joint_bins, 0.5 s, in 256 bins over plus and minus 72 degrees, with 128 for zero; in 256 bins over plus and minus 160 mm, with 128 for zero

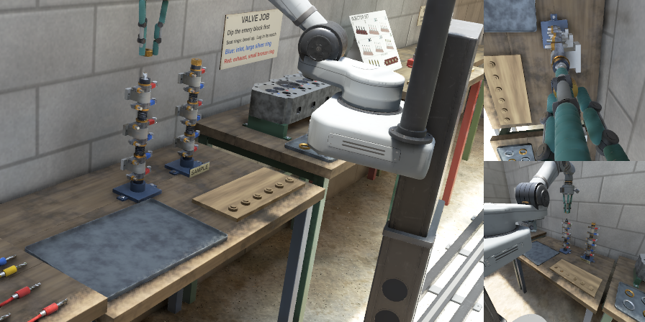R joints 21 -25 43 50 -33 104 -145, 665 -16 420, 1 0 -100, 88 47 0, 29. Torso joints 835. Base. Camera -172 1478 812, 31 -87 -37, -92 -38 12

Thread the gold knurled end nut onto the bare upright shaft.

136 118 130 142 138 106 140 41 128 128 128 128
